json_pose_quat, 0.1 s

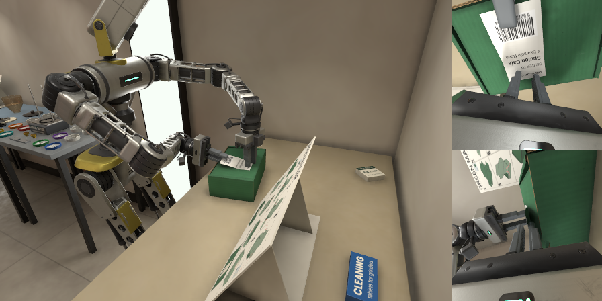R 420 46 104, 98 -7 -17, -17 -1 -98, 10. L 518 52 98, 0 0 -100, 39 92 0, 24. Base. Camera 725 -754 548, -31 84 -43, 94 33 -4
{"right": {"position": [0.420, 0.046, 0.104], "rotation": [0.435, -0.527, 0.555, -0.474], "gripper": 0.010}, "left": {"position": [0.518, 0.052, 0.098], "rotation": [0.001, -0.198, -0.980, 0.000], "gripper": 0.024}, "base": [0.000, 0.000, 0.000]}

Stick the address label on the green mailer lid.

{"right": {"position": [0.419, 0.045, 0.104], "rotation": [0.435, -0.528, 0.555, -0.473]}, "left": {"position": [0.518, 0.052, 0.094], "rotation": [0.001, -0.198, -0.980, 0.001]}}
